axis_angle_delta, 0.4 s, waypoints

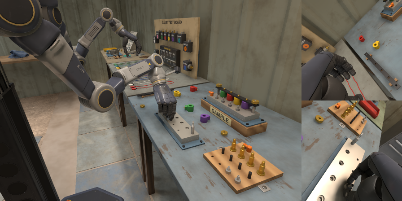R 477 -74 46, 1 0 -100, 3 -100 0, 5, tips 15 32 124, 16 58 125, 7 45 63, -10 42 56, -22 42 51. L 439 347 251, 0 0 -100, -98 18 0, 39, tips 15 -20 124, 21 -75 125, 4 -74 125, -12 -75 122, -27 -77 109. Base. Camera 204 -688 425, 28 87 -41, 94 -33 -5

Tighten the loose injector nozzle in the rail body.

right position: 0.1 0.1 0.0; rotation: 0.00 0.02 1.00 39.1; gripper: 1.0; thumb: 0.1 -0.3 0.0; index: 0.0 0.3 0.0; middle: 0.0 -0.1 0.0; ring: 0.0 0.0 0.0; little: 0.0 0.0 0.0
left position: 0.0 0.0 0.0; thumb: 0.0 0.0 0.0; index: 0.0 0.0 0.0; middle: 0.0 0.0 0.0; little: 0.0 0.0 0.0
base: 0.0 0.0 0.0
